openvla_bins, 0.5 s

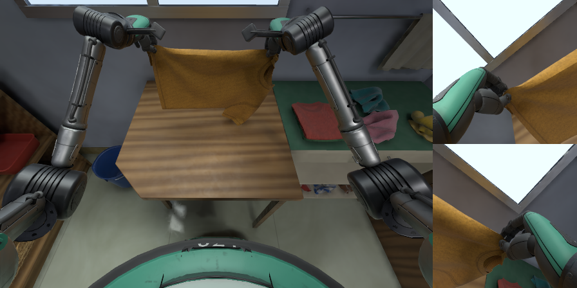R 160 -276 525, 2 16 99, 5 -99 16, 0, tips 16 45 122, 21 60 126, 4 59 125, -13 54 122, -27 55 109. L -199 -294 540, 2 16 99, -5 99 -16, 0, tips 19 -48 121, 20 -61 126, 4 -53 124, -12 -51 122, -28 -53 109. Base. Head 0 52. Camera 1360, 0 -57 -82

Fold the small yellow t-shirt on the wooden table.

127 170 135 130 130 131 0 128 128 128 128 128 128 128 128 128 128 128 128 128 128 128 128 165 139 131 130 131 0 128 128 128 128 128 128 128 128 128 128 128 128 128 128 128 128 128 128 128 128
